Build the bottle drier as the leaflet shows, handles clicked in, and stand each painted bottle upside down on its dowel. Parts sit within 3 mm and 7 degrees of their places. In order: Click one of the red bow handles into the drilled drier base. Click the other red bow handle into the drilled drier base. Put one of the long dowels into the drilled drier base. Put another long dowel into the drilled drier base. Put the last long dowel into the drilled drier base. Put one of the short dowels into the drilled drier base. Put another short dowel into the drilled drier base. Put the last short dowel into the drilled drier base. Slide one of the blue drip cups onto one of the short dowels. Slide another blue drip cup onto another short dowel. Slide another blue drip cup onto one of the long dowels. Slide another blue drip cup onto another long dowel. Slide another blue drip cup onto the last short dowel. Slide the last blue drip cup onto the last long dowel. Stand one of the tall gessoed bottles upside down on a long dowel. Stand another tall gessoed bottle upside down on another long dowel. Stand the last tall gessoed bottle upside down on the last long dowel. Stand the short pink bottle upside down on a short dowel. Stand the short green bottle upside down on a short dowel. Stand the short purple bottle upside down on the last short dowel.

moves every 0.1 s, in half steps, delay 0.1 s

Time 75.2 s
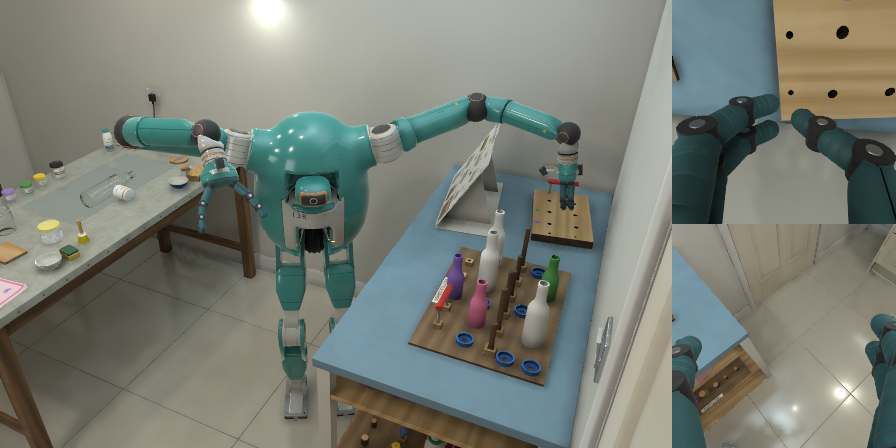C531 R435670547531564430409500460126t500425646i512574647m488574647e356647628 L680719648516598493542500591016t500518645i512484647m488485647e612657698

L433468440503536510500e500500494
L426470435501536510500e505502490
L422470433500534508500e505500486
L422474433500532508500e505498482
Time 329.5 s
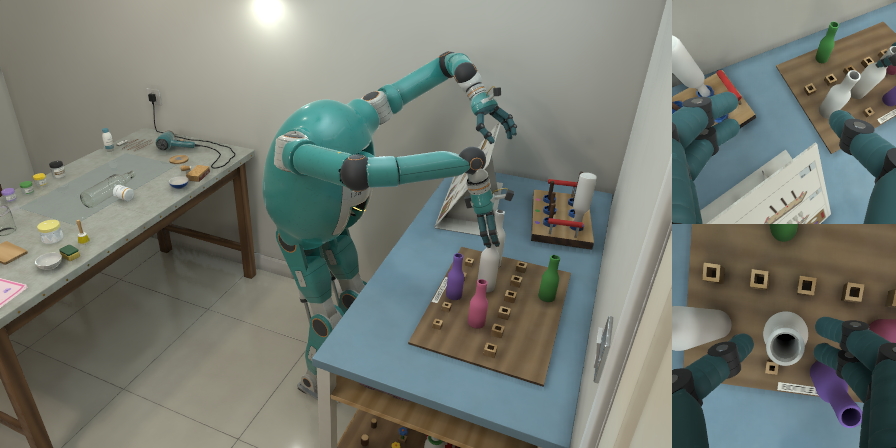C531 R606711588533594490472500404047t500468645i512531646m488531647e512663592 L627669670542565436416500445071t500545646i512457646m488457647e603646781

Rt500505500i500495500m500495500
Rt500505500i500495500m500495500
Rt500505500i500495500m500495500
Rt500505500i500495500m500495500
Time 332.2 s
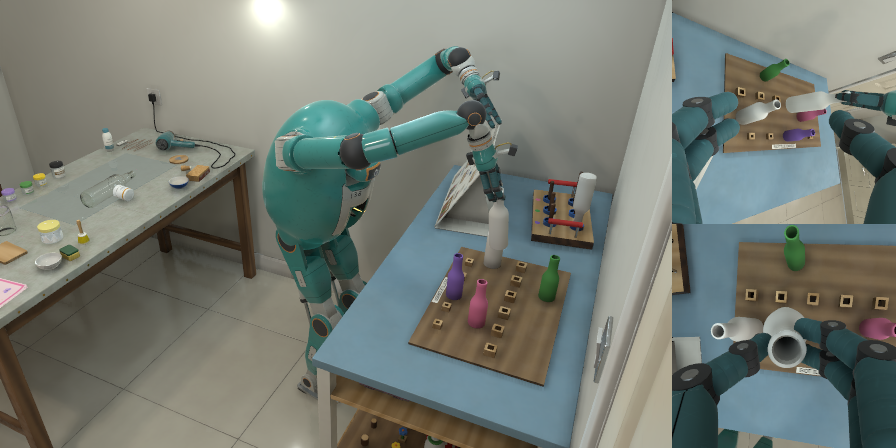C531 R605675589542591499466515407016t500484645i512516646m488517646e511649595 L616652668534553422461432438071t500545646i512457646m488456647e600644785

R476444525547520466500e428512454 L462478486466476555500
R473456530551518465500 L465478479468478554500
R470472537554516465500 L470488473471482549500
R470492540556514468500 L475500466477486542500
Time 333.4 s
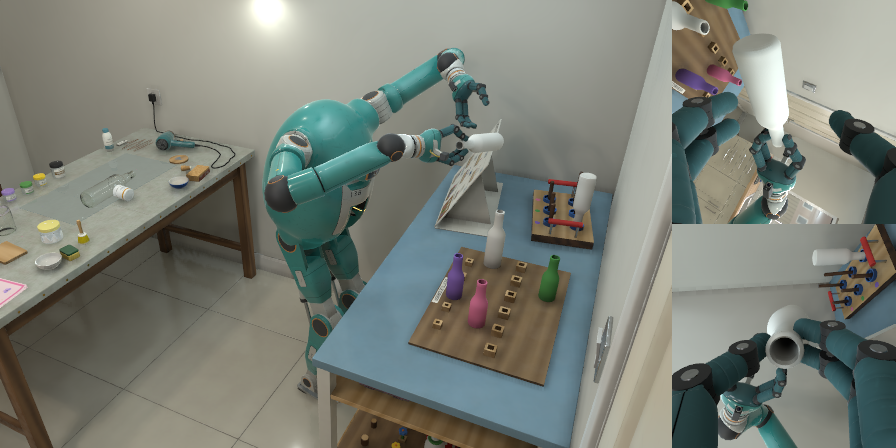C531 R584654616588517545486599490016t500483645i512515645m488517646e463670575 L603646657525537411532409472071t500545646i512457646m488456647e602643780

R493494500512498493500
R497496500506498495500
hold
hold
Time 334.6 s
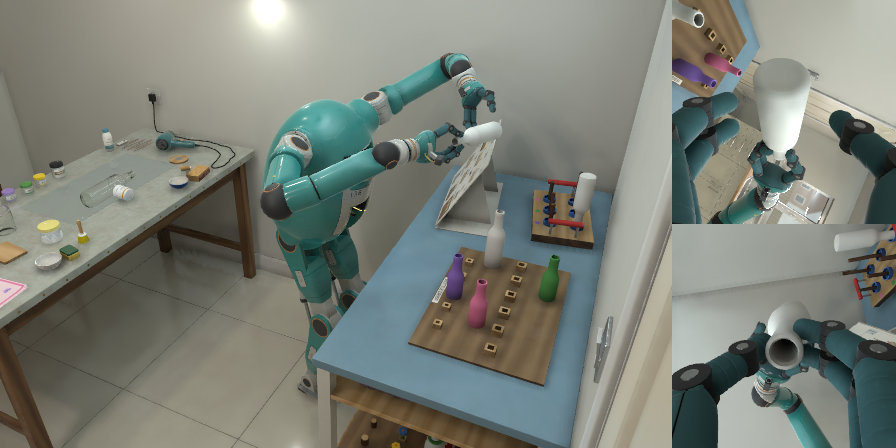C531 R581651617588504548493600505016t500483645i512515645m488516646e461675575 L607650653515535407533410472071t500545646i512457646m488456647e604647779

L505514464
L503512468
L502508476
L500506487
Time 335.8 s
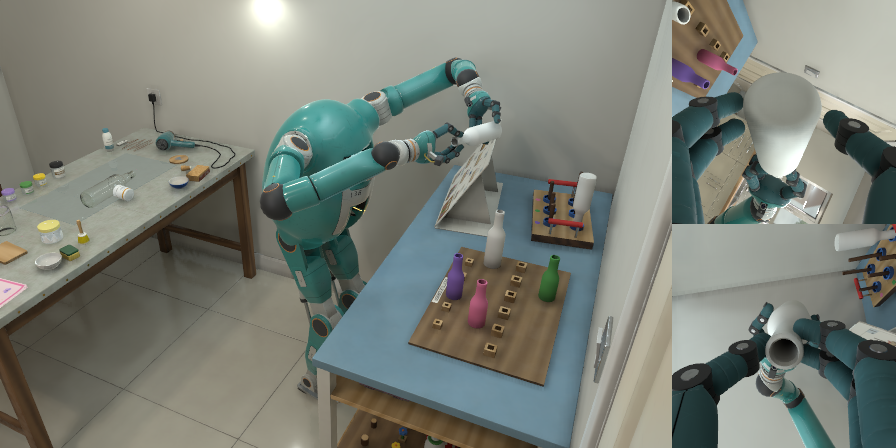C531 R580651617588503548493600506016t500483645i512515645m488516646e461675575 L609654644512533406534410473060t500539646i512462646m488462647e608649771

Lt500495500i500505500m500505500
Lt500495500i500505500m500505500
Lt500495500i500505500m500505500
Lt500499500i500505500m500501500
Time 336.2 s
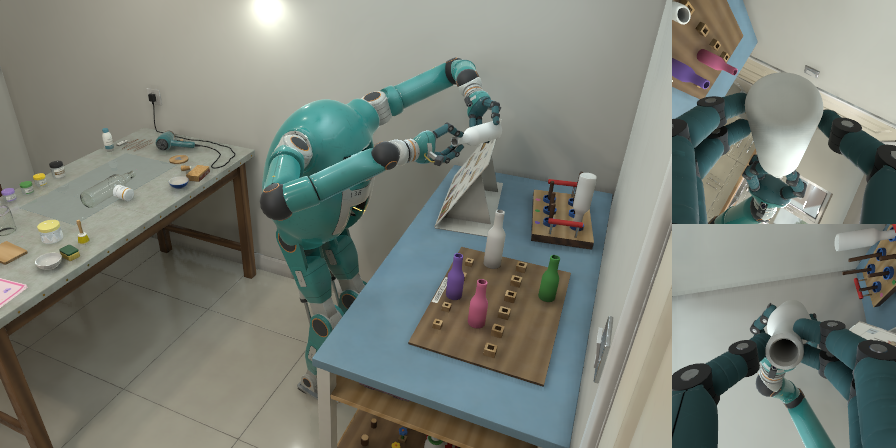C531 R580651617588503548493600506016t500483645i512515645m488516646e461675575 L609653644512533406534410473050t500534646i512467646m488466647e608649771

Lt500491498i500506499m500506499
Lt500482495i500512497m500513497
Lt500474491i500518495m500519495
Lt500476492
Lt500475492i500519495m500520495
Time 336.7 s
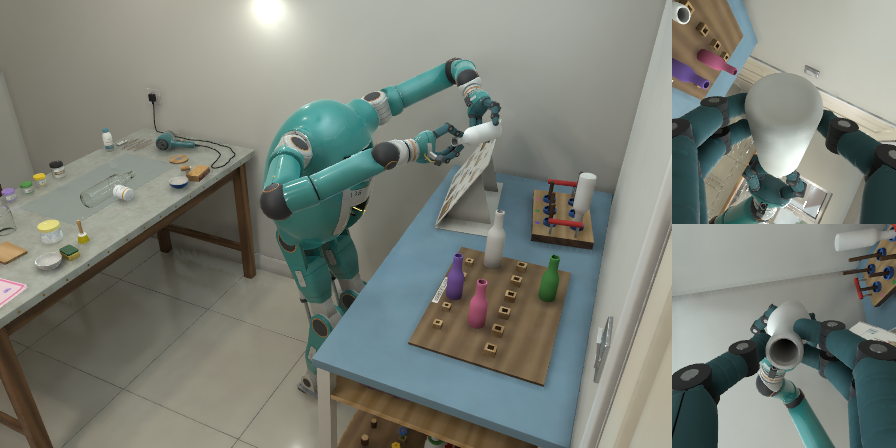C531 R580651617588503548493600506016t500483645i512515645m488516646e461675575 L609653644512533406534410473045t500531645i512469646m488468646e608649771

Lt500476492
hold
Rt500517492i500490497m500486495
Rt500506498i500496499m500495499
Rt500499500i500501500m500501500
Rt500498500i500502500m500502500
Rt500497500i500503500m500503500
Rt500496500i500504500m500504500
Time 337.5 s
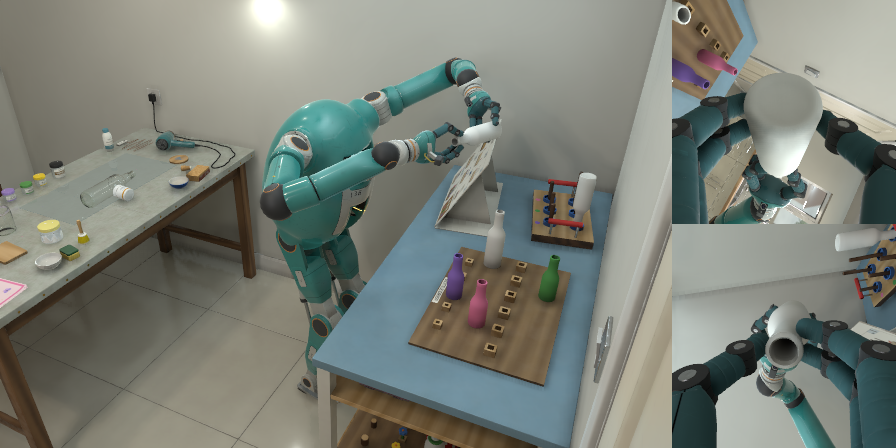C531 R580651617588503548493600506021t500481646i512518646m488519647e461675575 L609654644512533406534410473045t500531645i512469646m488468646e608649771

Rt500488500i500513500m500513500
Ri500516500
Ri500511501m500508500
Ri500503501
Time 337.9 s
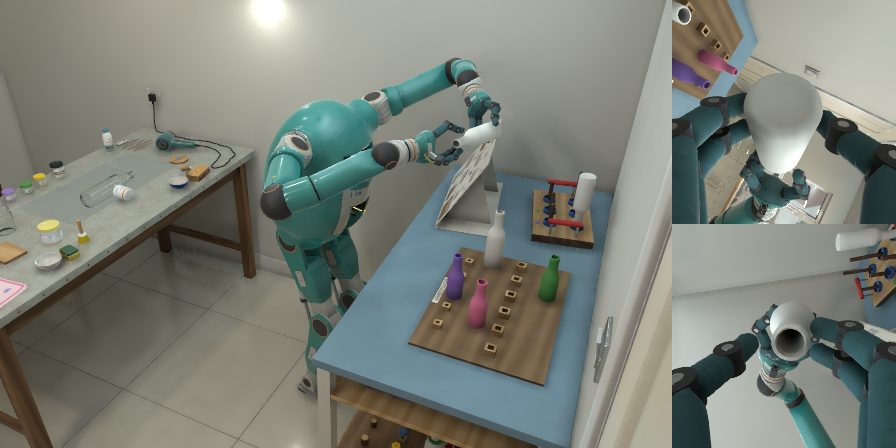C531 R580651617588503548493600506043t500470646i512530646m488530647e461675575 L609654644512533406534410473045t500531645i512469646m488468646e608649771

R497500500
R480500490t500499500e478496501
R462498479
R454498474
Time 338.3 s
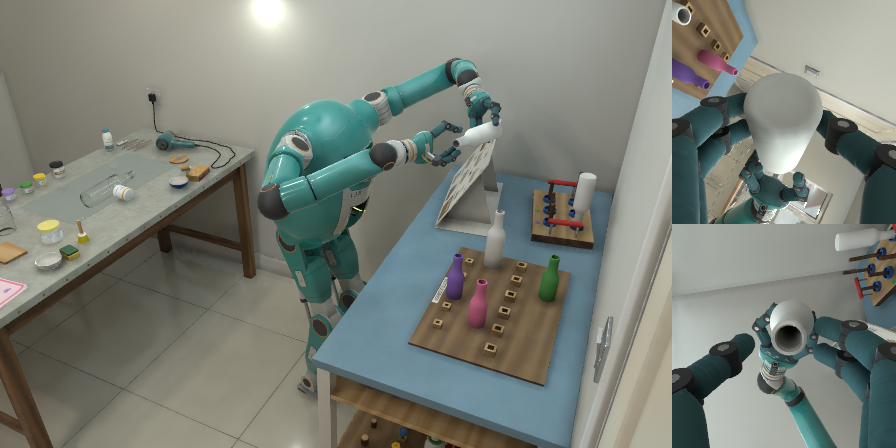C531 R578651616588503548493600506046t500468646i512531647m488531647e459675575 L610654644512533406534410473045t500531645i512469646m488468646e608649771

R458496477497500500500t500499500i500501500m500501500 L501496502
R467502479487504502500 L522498509502500499500e496496511
R479504481471506504500 L544498519501500494500
R483510477455508506500 L565494527502498479500
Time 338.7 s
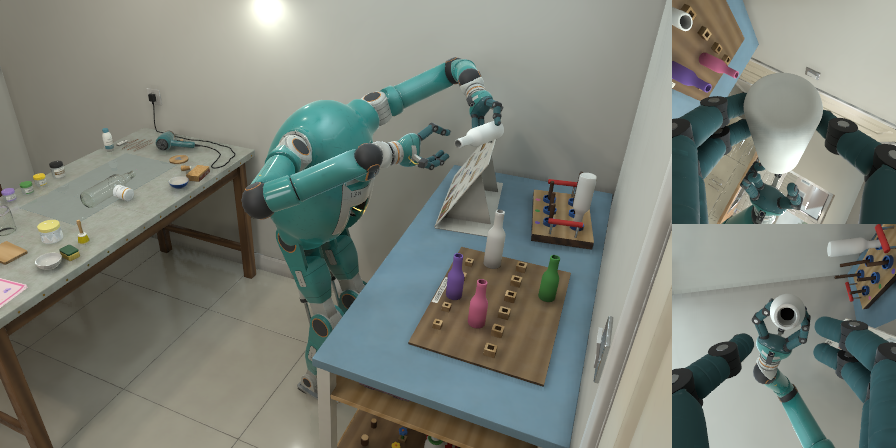C531 R569651611589507546492600499047t500467646i512532647m488531647e449675576 L612653645512534407532410472045t500531645i512469646m488468646e607649772

R487522470447508509500 L578496532505498464500
R489526466440508510500 L582492534508496450500
R495530464437506512500 L581492535506492441500
R499530468435504513500 L575494534506490438500
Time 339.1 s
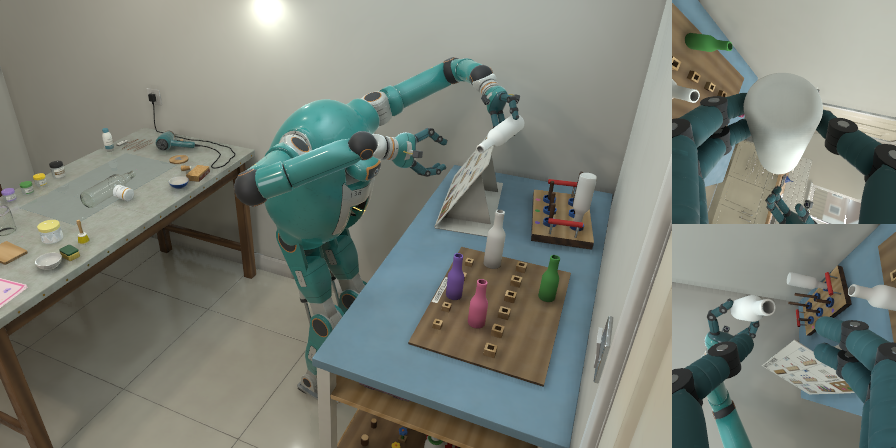C531 R567657604590530532485590459048t500467646i512532647m488532647e445666578 L629652652525532409504405468045t500531645i512469646m488468646e606650777

R503530470436504515500 L570494530508490437500
R505528476437502516500 L567494527509488438500
R505524479436500518500 L565494527509488438500e497504510
R504522485437500519500 L565494527512488439500
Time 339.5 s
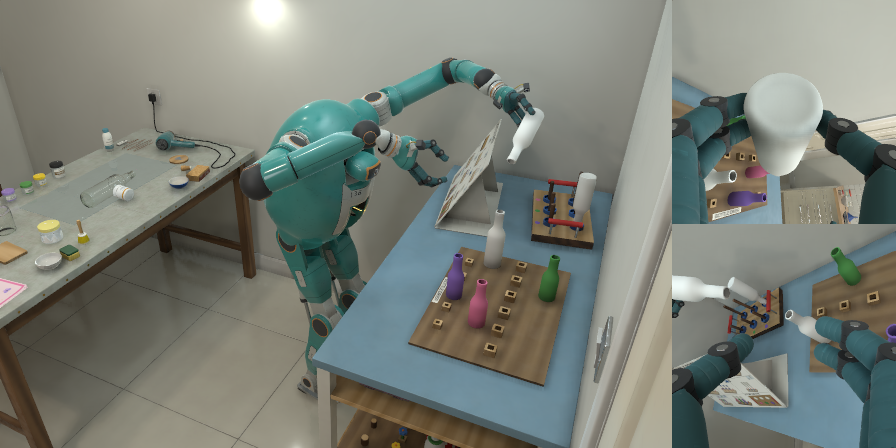C531 R567664597586550511476558422048t500467646i512532647m488532647e448662578 L646650659545521413464416460045t500531645i512469646m488468646e605652781

R500520487440498520500 L569492529515486439500
R499516486447498519500 L577490533519486441500
R498516487456498518500 L582490534524486445500
R496512488466498515500 L589488536528488454500
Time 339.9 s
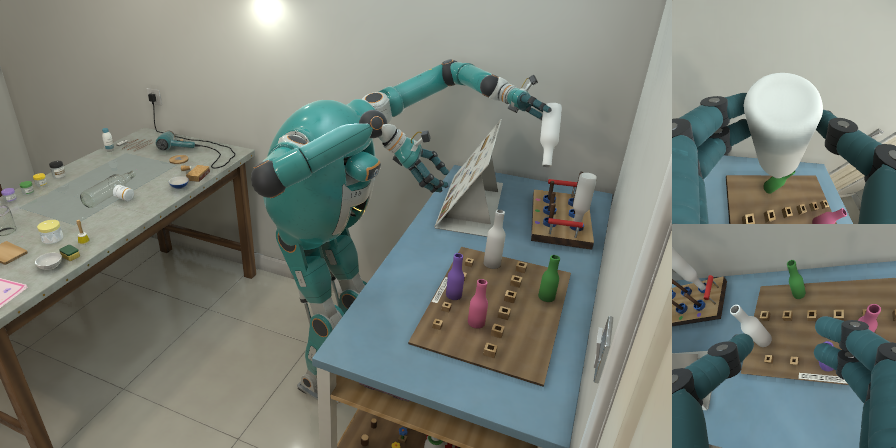C531 R567668593577562487471516406048t500467646i512532647m488532647e456660577 L662648666561508421436446445045t500531645i512469646m488468646e605654783

R494510489476498511500 L588488535531492467500e497480492
R495506494 L578490532529496481500e493464488
R498502497497500502500 L565492527525500494500
L559492526522500499500
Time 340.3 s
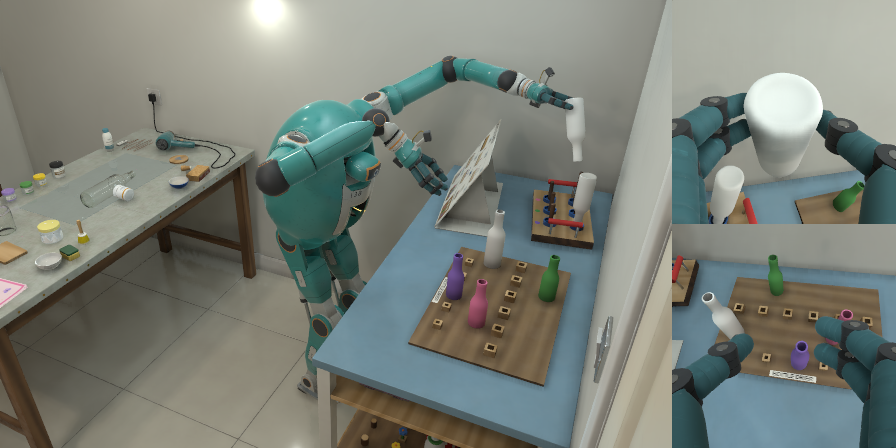C531 R566670591574564479472500404048t500467646i512532647m488532647e459659577 L679647672566511426430472434045t500531645i512469646m488468646e605650781

L556496526521500502500
Re500500500 L554506522524500505500e511502472
L550510520524502509500e518520467
L550520520526504511500e521520457
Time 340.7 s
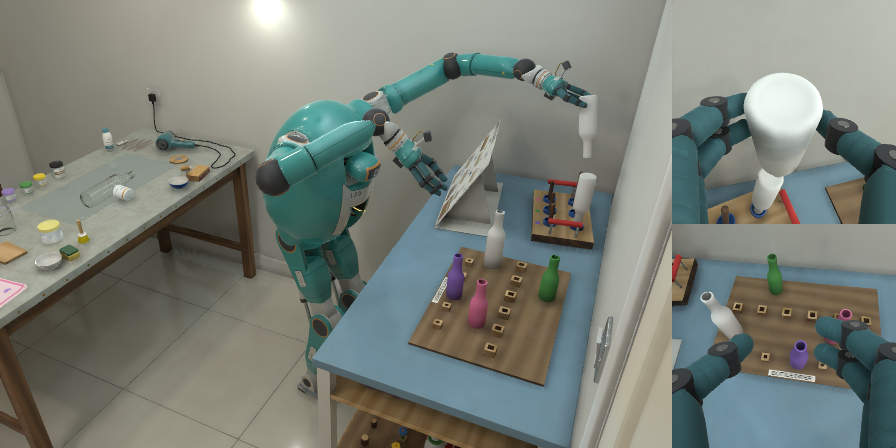C531 R566670591573565479472500404048t500467646i512532647m488532647e459659577 L692648678565527429430483430045t500531645i512469646m488468646e605645775

L551536519529506509500
L546556516530506507500
L531568512525506504500
L518562507516504498500
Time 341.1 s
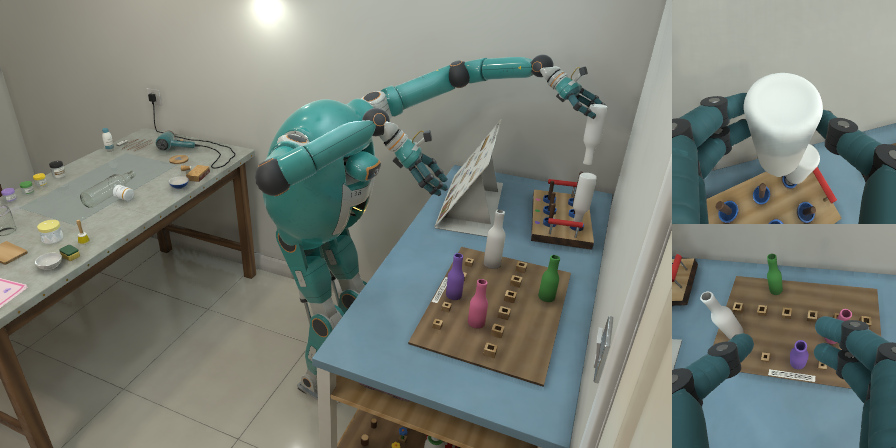C531 R566670591573565479472500404048t500467646i512532647m488532647e459659578 L702656682559545433428491431045t500531645i512469646m488468646e610650764

L508548504511502494500
L502532503506502495500
L500516503503500498500
L500508500
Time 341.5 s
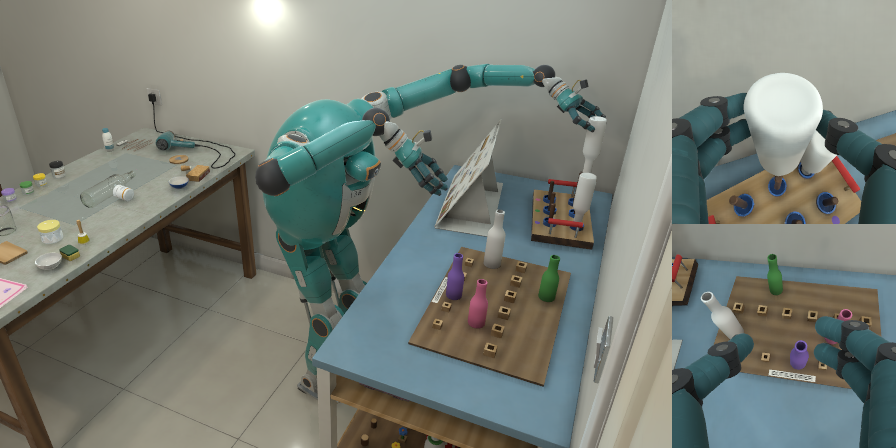C531 R566670591573564479472500404048t500467646i512532647m488532647e459659578 L704668683559550436426499432045t500531645i512469646m488469646e611653764

hold
hold
L498500501
hold
hold
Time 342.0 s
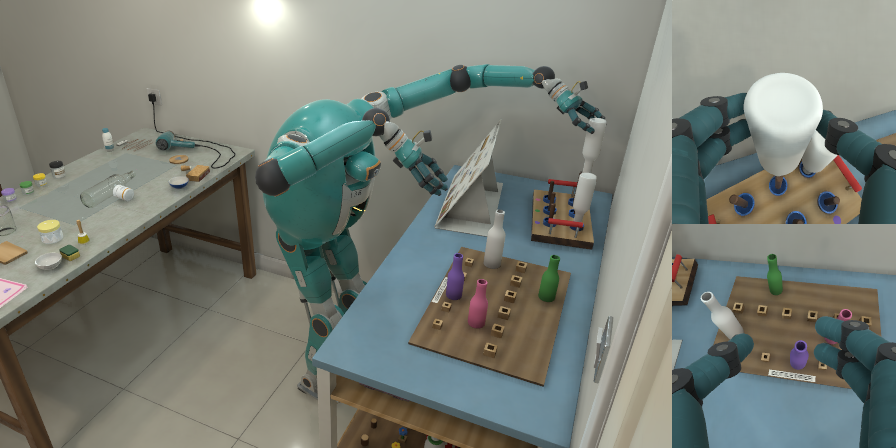C531 R566670591573564479472500404048t500467646i512532647m488532647e459659578 L704668683559550436427500432045t500531645i512469646m488469646e611654764

L498512501
L496526501503500500500
L497532502504500502500t500477493i500520494
L497528502
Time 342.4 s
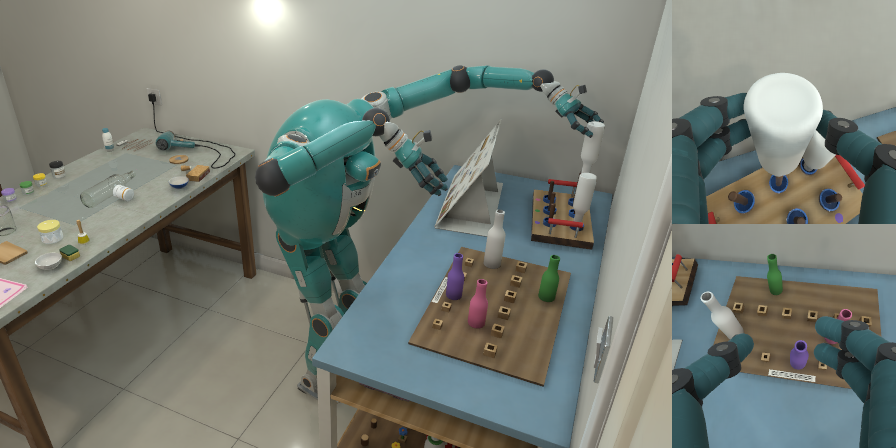C531 R566670591573565479472500404048t500467646i512532647m488532647e459659577 L703672683559551437427500432045t500531645i512469646m488469646e611654765

L497530502
L498526501
L500514500
hold
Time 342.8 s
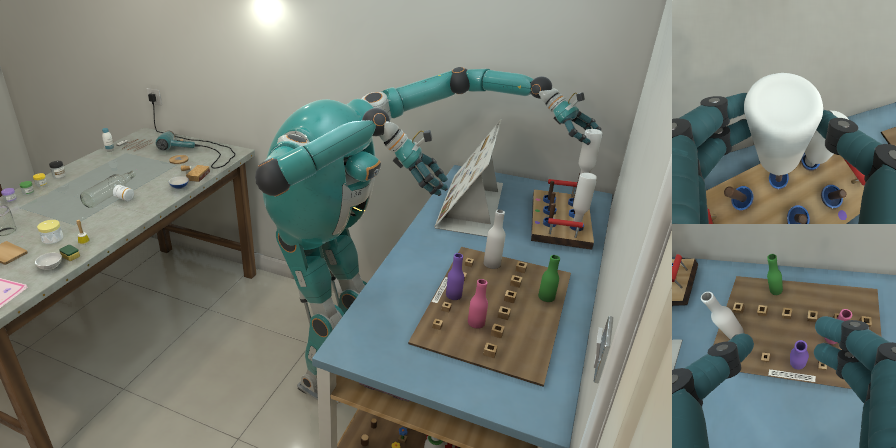C531 R566670591573564479472500404048t500467646i512532647m488532647e459659578 L703678684558551437427500432045t500531645i512470646m488469646e611656766

hold
hold
L500504500
L499520498
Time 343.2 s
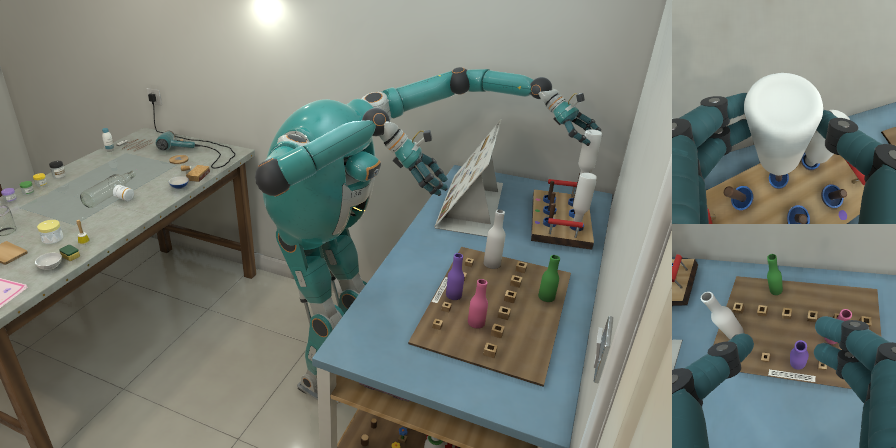C531 R566670591573564479472500404048t500467646i512532647m488532647e459659578 L703678683558551437427500432045t500531645i512470646m488469646e611657766

L499542498
L500560500
L503572500
L502572499
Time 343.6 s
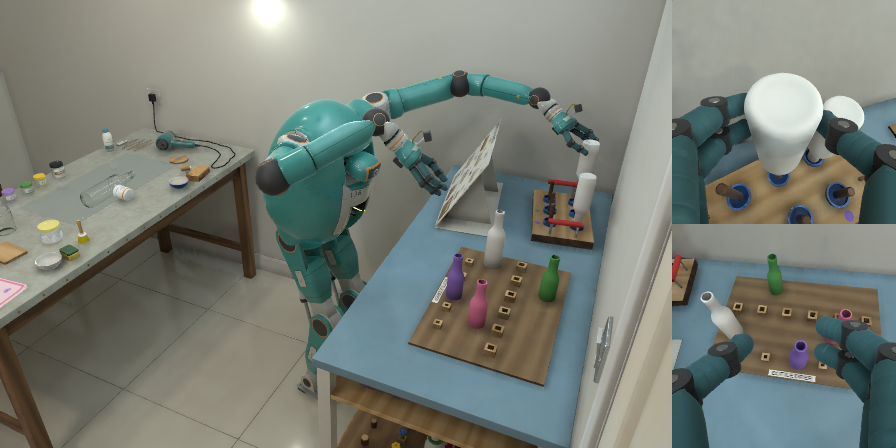C531 R566670590573565479472500404048t500467646i512532647m488532647e459659578 L703689683558551437427500432045t500531645i512470646m488469646e612660767

L500566497
L500550500e505512496
L500536500
L500518500
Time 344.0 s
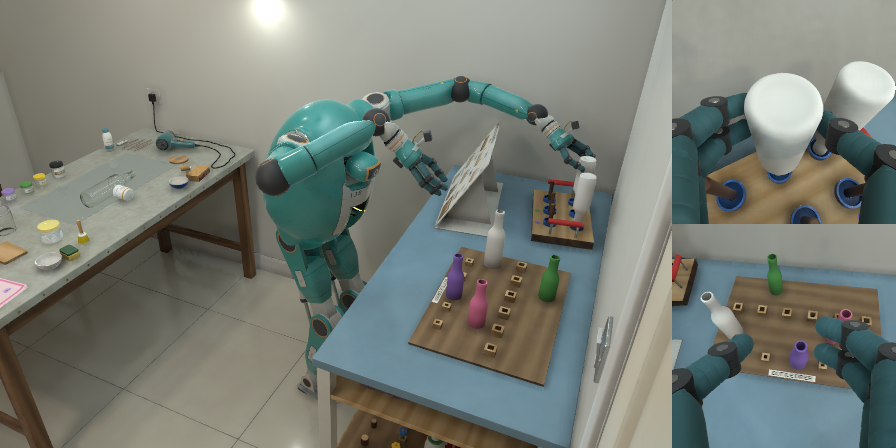C531 R566670590573565479472500404048t500467646i512532647m488532647e459659577 L704702683558552437427500432045t500531645i512470646m488469646e613665767

hold
hold
hold
L497504500
L496508498
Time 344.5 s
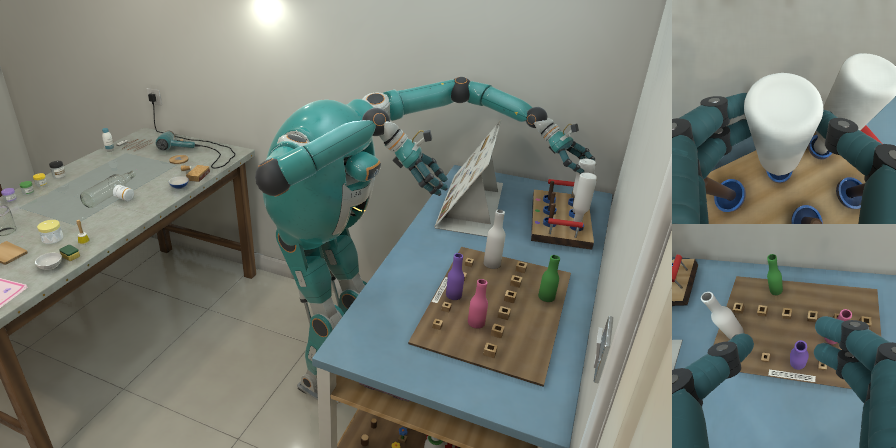C531 R566670591573564479472500404048t500467646i512532647m488532647e459659577 L704704683558551437427500432045t500531645i512470646m488469646e613665767

L497510500
L500510500
L500508500
L500506500
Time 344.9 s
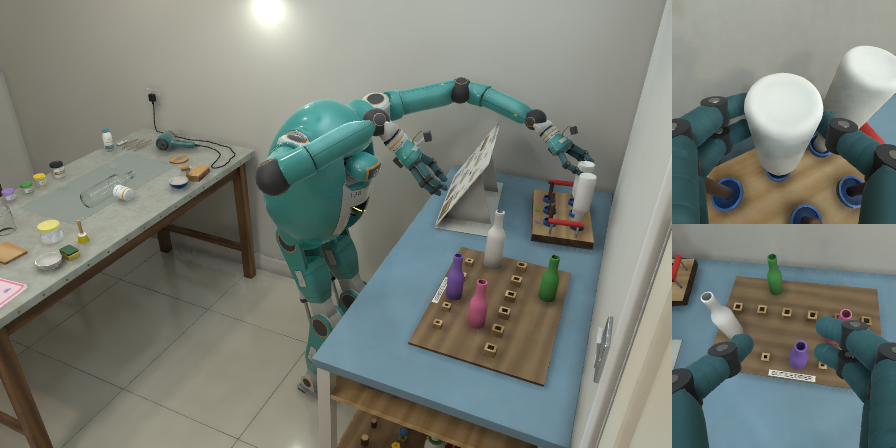C531 R566670591573564479472500404048t500467646i512532647m488532647e459659577 L703706683558552437427500432045t500531645i512470646m488469646e613666767

L500504500
L500504500
hold
hold
R521506512501500502500 L498502501
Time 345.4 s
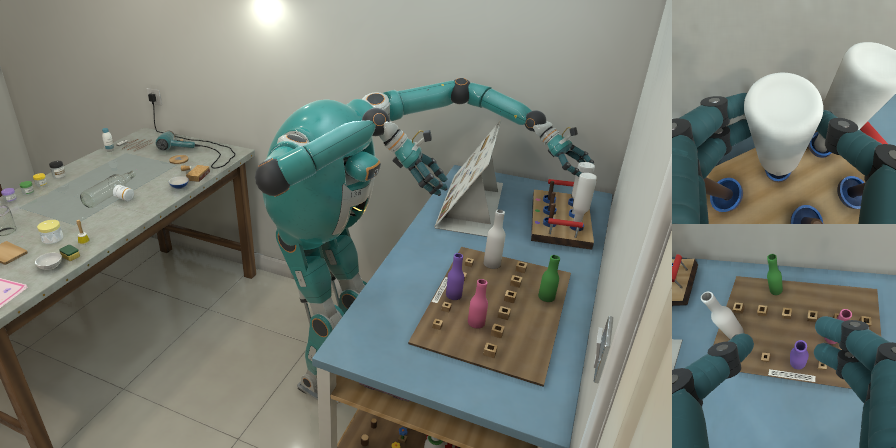C531 R566670591573564479472500404048t500467646i512532647m488532647e459659577 L703706682559551437427500432045t500531645i512470646m488469646e613666767

R545512524502500506500 L500500500t500482495i500515496m500515496
R568520534502500513500 Lt500494499i500505499m500505499
R580526541504500519500 Lt500501500i500499500m500499500
R586532546507500522500 Lt500502500i500498500m500498500
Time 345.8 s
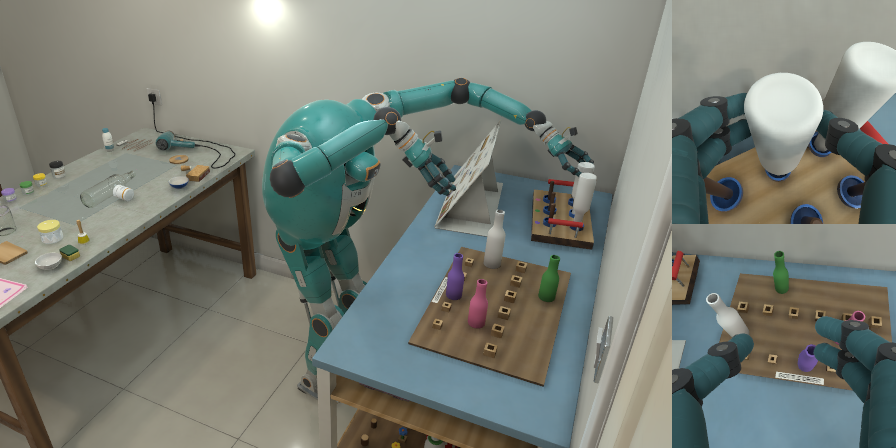C531 R575673595570568480472500404048t500467646i512532647m488532647e471660577 L703706682558551437427500432045t500531645i512469646m488468646e613666767

R587536547507502522500 Lt500503500i500497500m500497500
R589538546507500522500 Lt500504500i500496500m500496500
R588540545504500522500 Lt500509500i500492500m500492500
R586542546504500522500 Lt500507500m500494500
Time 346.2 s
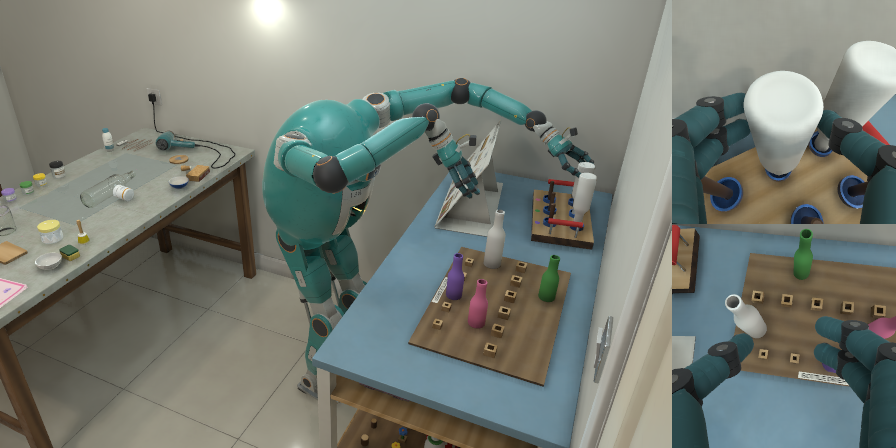C531 R594681605557581484472501404048t500467646i512532647m488532647e498660584 L703707683558552437427500432052t500535645i512466646m488465646e613666767

R582542544507500522500 L500494500
R572542536507500520500 L500476500
R560542530506500518500 L500454500t500504500i500496500m500496500
R539536519504502515500 L498440501t500503500
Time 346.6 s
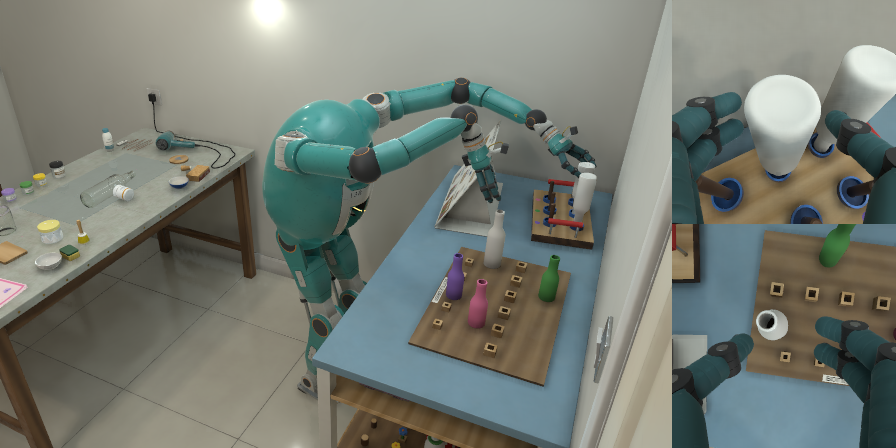C531 R611690614542590488472500404048t500467646i512532647m488532647e520661599 L704704682558551437427500432065t500541645i512460646m488460646e613665767

R520530510501502512500 L498434501
R508518504502500506500 L499438498m500499500
R503506500 L493448498501502502500
L473458497504504505500
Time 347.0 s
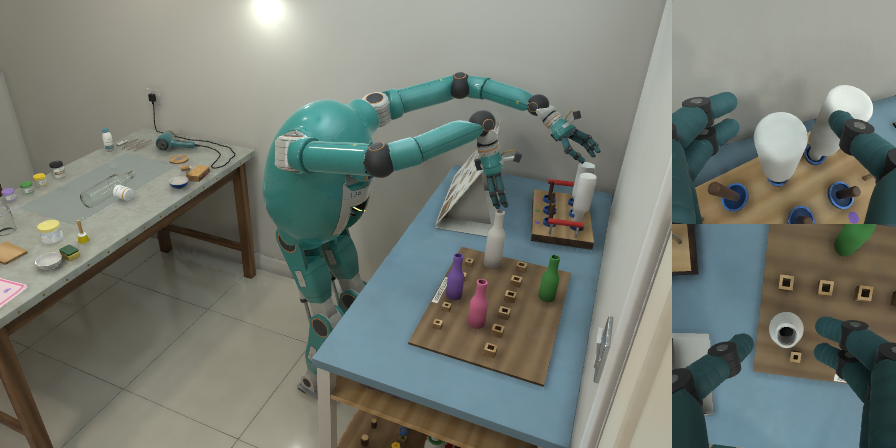C531 R617697617533594490472500404048t500467646i512532647m488532647e528662608 L703691683558551437427500432071t500544645i512456646m488456646e612661767

L450464497506506505500
L425472496508508507500
L405478493509510508500
L396484490509510508500
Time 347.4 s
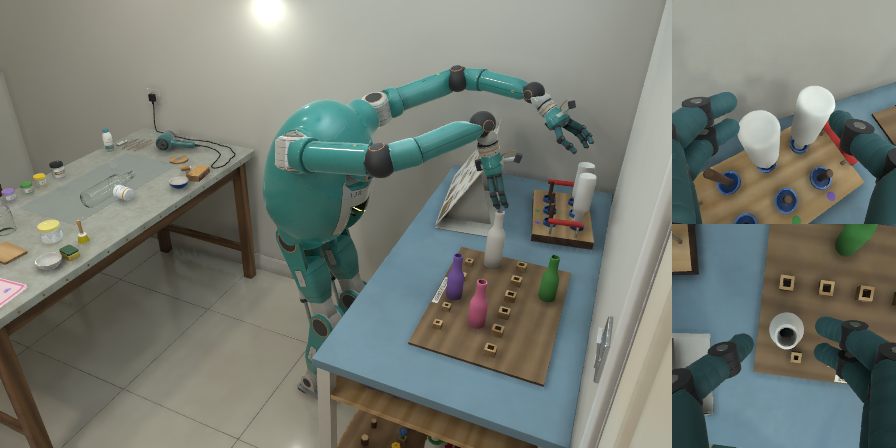C531 R617697617533594490472500404048t500467646i512532647m488532647e528662608 L693683682554556437424500435071t500544645i512456646m488457646e610655772

L393488487506508508500
L394490484505508506500e480474530
L393490482505508506500
L393486480504506505500
